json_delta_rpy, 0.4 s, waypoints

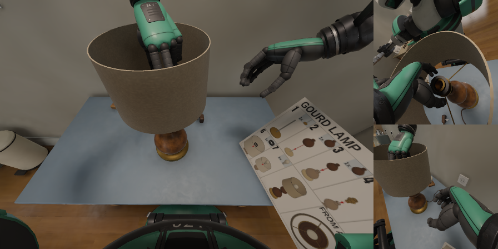R 418 -177 347, -34 47 -81, 82 57 -1, 47, tips 15 16 124, 21 78 125, 4 78 125, -13 78 122, -27 80 110. L 423 68 371, 0 0 -100, 88 47 0, 72, tips 16 -3 124, 24 -90 125, 7 -91 125, -10 -41 64, -22 -40 58. Base. Head 0 45. Camera 142 0 549, 60 0 -80, 0 -100 0

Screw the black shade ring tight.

{"right": {"position": {"x": 0.2, "y": 0.3, "z": 0.0}, "rotation": {"roll": -0.5, "pitch": 0.1, "yaw": 0.0}, "thumb": {"thumb_x": -0.2, "thumb_y": -0.2, "thumb_z": -0.4}, "ring": {"ring_x": 0.2, "ring_y": 0.0, "ring_z": -0.3}, "little": {"little_x": -0.3, "little_y": 0.4, "little_z": -0.6}}, "left": {"position": {"x": -0.6, "y": -0.1, "z": 0.9}, "rotation": {"roll": -0.4, "pitch": 0.2, "yaw": 52.7}, "grip": 0.76, "thumb": {"thumb_x": -1.0, "thumb_y": -0.2, "thumb_z": 0.0}, "index": {"index_x": -0.4, "index_y": 0.1, "index_z": 0.1}, "middle": {"middle_x": 0.0, "middle_y": -0.2, "middle_z": -0.1}, "ring": {"ring_x": 0.0, "ring_y": 1.0, "ring_z": 1.4}, "little": {"little_x": 1.1, "little_y": 0.1, "little_z": 1.2}}, "base": {"forward": 0.0, "left": 0.6, "turn_left": 0.0}}
